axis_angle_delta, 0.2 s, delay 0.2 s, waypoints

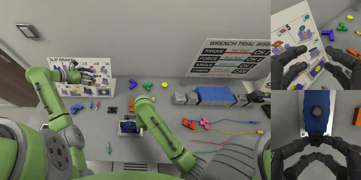R 291 -25 101, 0 0 -100, 100 6 0, 20, tips 17 -17 146, 18 19 146, -18 5 145, -18 -4 145. L 535 283 238, 54 -55 -64, -71 -71 0, 33, tips 19 24 146, 18 -24 147, -18 -24 147, -18 24 147. Base. Head 2 57. Camera 101 3 762, 55 2 -84, 4 -100 0

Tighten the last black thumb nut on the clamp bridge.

right position: -0.2 0.0 0.1; rotation: 0.03 0.01 -1.00 8.5; gripper: 0.5; thumb: 0.1 2.8 -1.6; index: 0.0 -4.0 -2.3; middle: 0.0 -3.6 -2.7; ring: 0.0 3.6 -2.8
left position: 0.0 0.1 0.0; gripper: 3.3; thumb: 0.0 0.1 0.0; index: 0.0 0.0 0.0; middle: 0.0 0.1 0.0; ring: 0.0 -0.1 0.0
base: 0.0 0.0 0.0
